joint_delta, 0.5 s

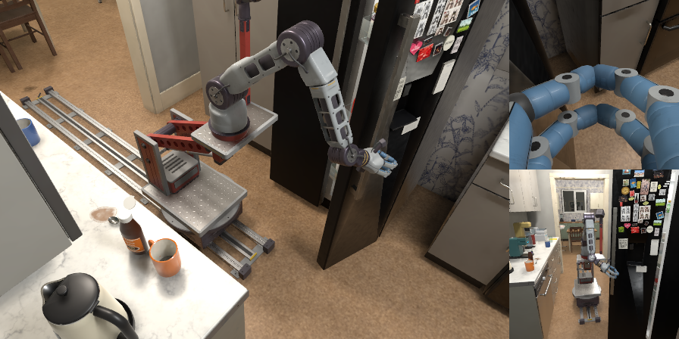R joints 1 42 111 -79 -50 121, 904 183 956, 43 75 -50, 87 -49 1, 0, tips 18 -4 143, 18 5 145, -18 6 144, -18 -3 143. Torso joints 429. Base. Camera 1125 -865 1897, -44 54 -71, 77 64 0

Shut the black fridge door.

R442435676613476364500t500495501i500500501m500501501r500496502 B500500500
